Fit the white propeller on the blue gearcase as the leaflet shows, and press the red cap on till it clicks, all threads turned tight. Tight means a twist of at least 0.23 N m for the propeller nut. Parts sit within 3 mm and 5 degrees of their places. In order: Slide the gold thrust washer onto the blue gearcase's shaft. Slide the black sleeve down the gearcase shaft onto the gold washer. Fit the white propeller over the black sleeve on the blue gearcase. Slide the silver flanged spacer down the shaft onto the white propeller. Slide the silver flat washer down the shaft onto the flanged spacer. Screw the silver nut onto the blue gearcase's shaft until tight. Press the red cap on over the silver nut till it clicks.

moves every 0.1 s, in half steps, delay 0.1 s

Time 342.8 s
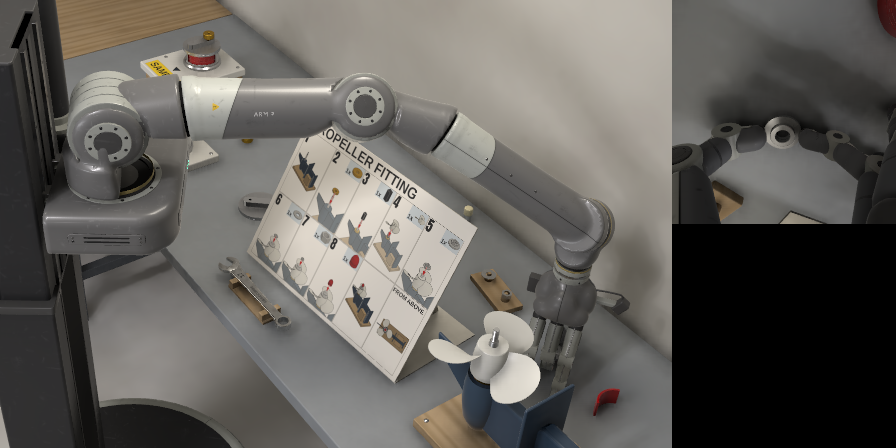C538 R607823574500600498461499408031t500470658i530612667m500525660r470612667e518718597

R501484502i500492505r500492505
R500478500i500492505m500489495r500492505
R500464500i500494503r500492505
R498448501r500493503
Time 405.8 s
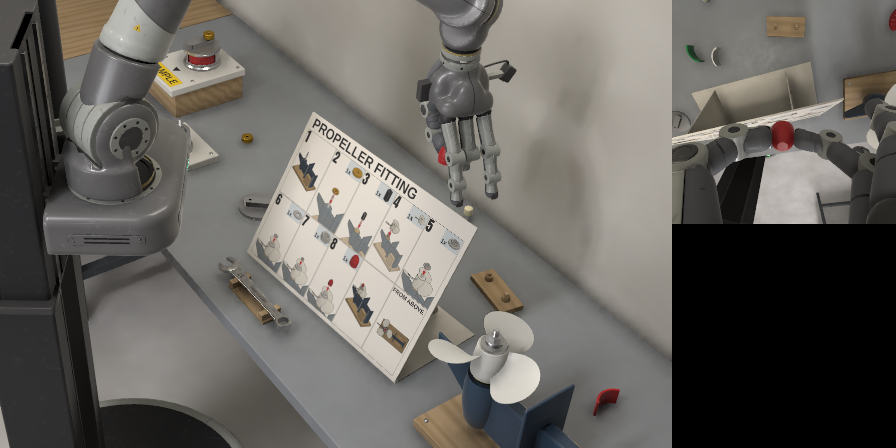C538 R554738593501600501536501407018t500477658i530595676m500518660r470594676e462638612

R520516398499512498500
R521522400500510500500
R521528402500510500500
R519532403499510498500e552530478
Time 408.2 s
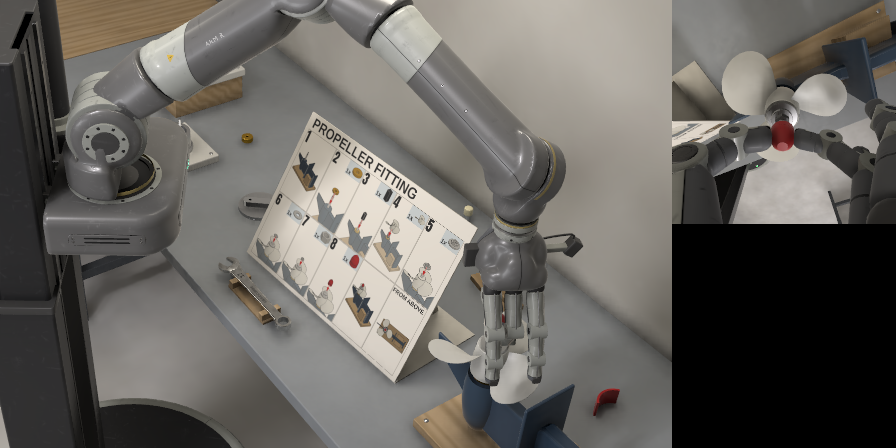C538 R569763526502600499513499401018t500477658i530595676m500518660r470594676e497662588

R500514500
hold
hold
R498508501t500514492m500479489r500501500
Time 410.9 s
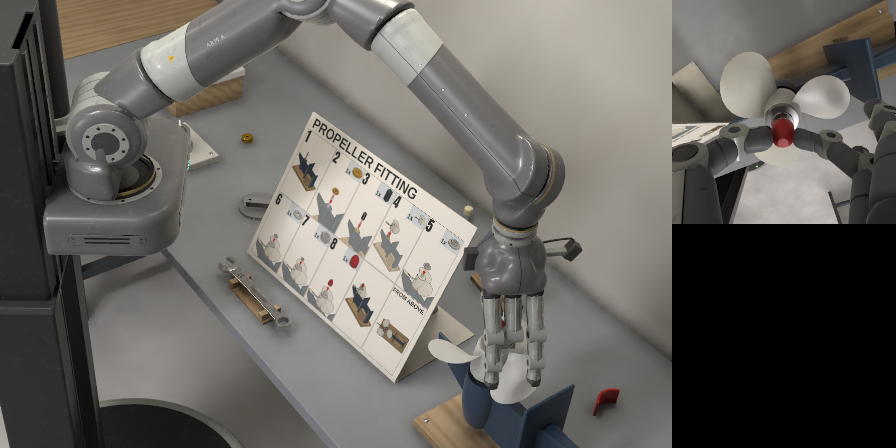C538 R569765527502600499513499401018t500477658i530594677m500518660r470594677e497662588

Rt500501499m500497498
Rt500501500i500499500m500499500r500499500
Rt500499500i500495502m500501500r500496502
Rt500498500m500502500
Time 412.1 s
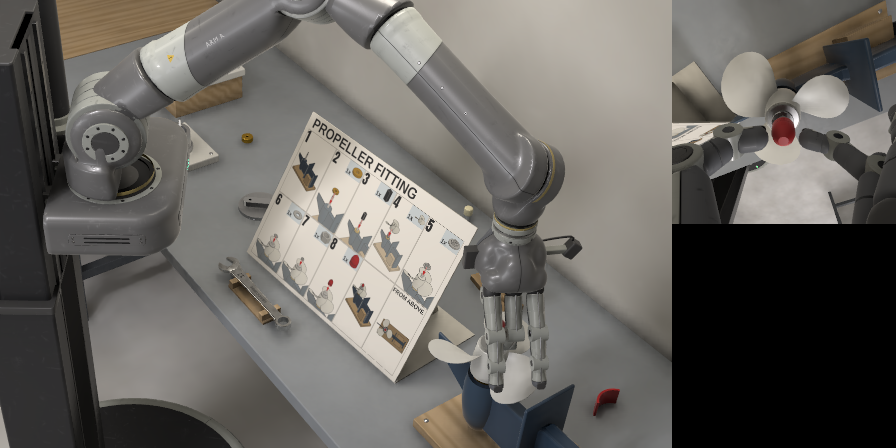C538 R569764527502600499513499401030t500472658i530616664m500525661r470615664e497662588

R500472500t500487508i500505496m500516510r500505496
R500452500t500488510m500513510
R498438501499502496500
R493442504498510486500r500501499
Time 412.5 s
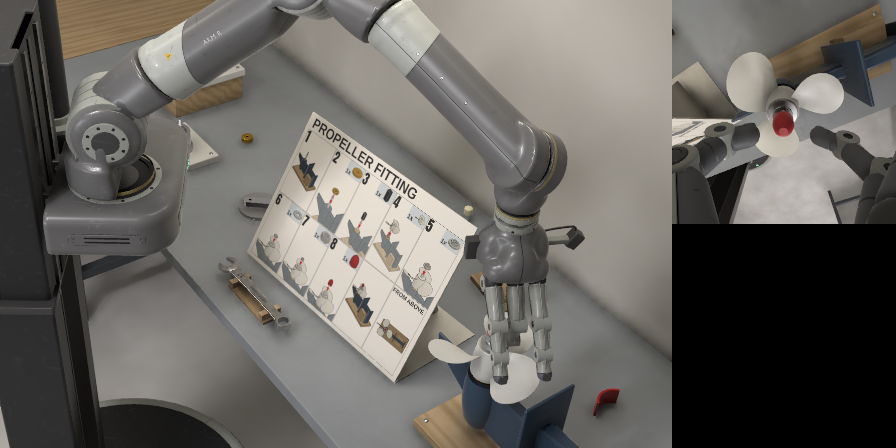C538 R569758527502600499513499401056t500461664i530625657m500540669r470624658e495660588

R483454507498516478500t500497502e450448527
R481466508498518471500t500499500e441446532
R481476508497520470500t500501499
R481480506495522470500
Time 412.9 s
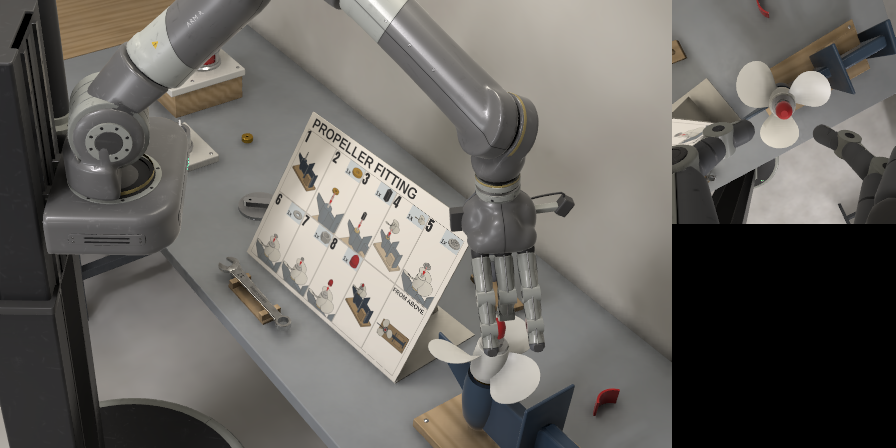C538 R567747528518598496502496400063t500456669i530625657m500542671r470625657e484649593

R483480507495520468500t500500499
R483480507495520468500
R483480507497520470500t500499500
R484480509497520470500
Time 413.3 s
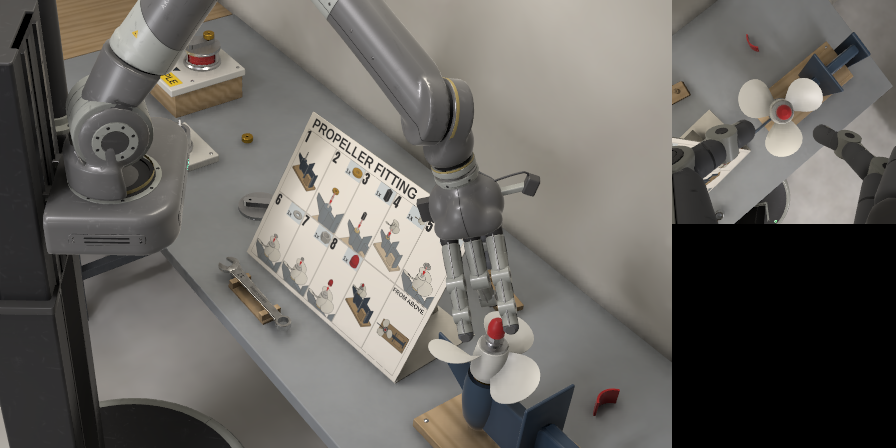C538 R564743529540591488484494401062t500457668i530625657m500542671r470625657e469639597

R483480507495520470500
R483482507496520472500
R487484506496518474500
R491488505498512480500
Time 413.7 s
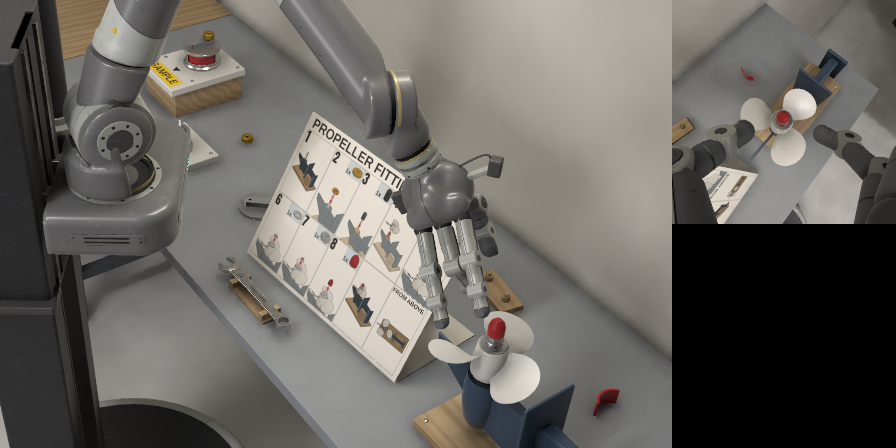C538 R560738530557580479468497405062t500456668i530625657m500542671r470625657e453631595

R492492502498508486500
R496496501498506492500
hold
hold
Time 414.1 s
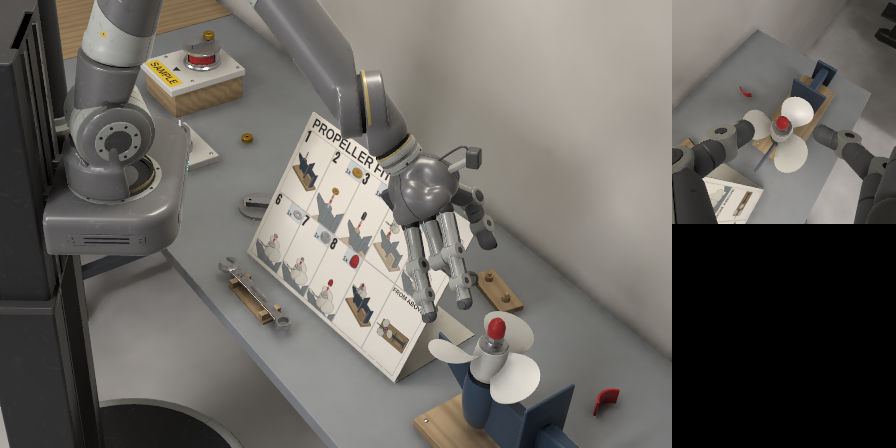C538 R559736531564572473461500408062t500456668i530625657m500542671r470625657e445629591

hold
hold
hold
hold
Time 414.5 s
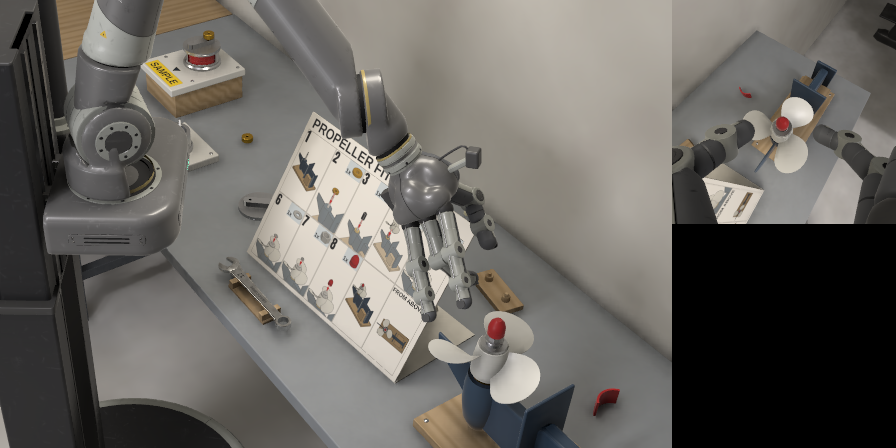C538 R559736531564572473461500408062t500456668i530625657m500542671r470625657e445629591

hold
hold
hold
hold
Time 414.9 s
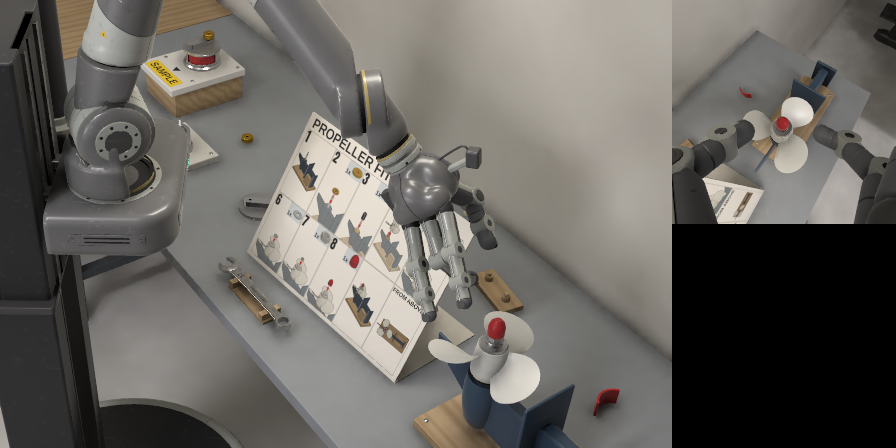C538 R559736531564572473461500408062t500456668i530625657m500542671r470625657e445629591

done
